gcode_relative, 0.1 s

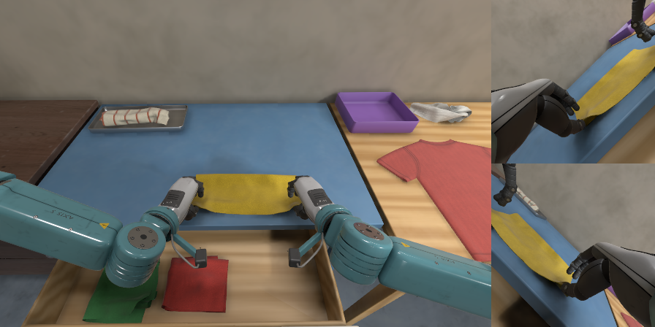R 505 -118 819, 44 8 -89, 88 15 45, 20, tips 15 30 124, 21 64 125, 4 65 125. L 504 117 819, 45 -7 -89, -88 12 -46, 21, tips 15 -29 124, 21 -65 126, 4 -65 125. Base. Head 0 46. Camera 187 0 1273, 70 0 -72, 0 -100 0

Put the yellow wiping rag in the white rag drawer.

T1 G91 G1 X-2.4 Y0.1 Z0.8 A0.0 B0.0 C0.0 S20.0
T2 G91 G1 X-2.7 Y0.3 Z0.7
